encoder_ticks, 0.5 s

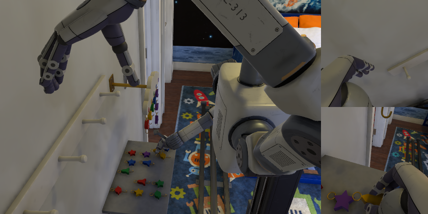R joints -22 38 -15 91 158 63 -29, 338 -492 44, 50 -8 -87, -15 -99 0, 5, tips 15 32 124, 16 59 126, 7 44 67, -9 40 58, -21 39 53. L joints 0 136 43 73 125 -96 15, 413 368 921, 0 0 -100, -100 0 0, 96, tips 15 12 123, 21 -106 124, 4 -106 125, -13 -107 122, -28 -104 102. Torso joints 940. Base. Camera 310 763 1120, 1 -85 -53, -100 -1 0
1793,2477,1873,3081,3841,2763,1719,5,15,32,124,16,59,126,7,44,67,-9,40,58,-21,39,53,2043,3596,2534,2876,3468,960,2222,96,15,12,123,21,-106,124,4,-106,125,-13,-107,122,-28,-104,102,940,0,0,2048

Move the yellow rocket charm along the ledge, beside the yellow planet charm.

1750,2405,1809,3144,3729,2838,1768,0,16,43,121,18,47,122,7,45,62,-10,42,56,-21,40,52,2042,3597,2534,2876,3468,960,2222,96,15,12,123,21,-106,124,4,-106,125,-13,-107,122,-28,-104,102,940,0,0,2048
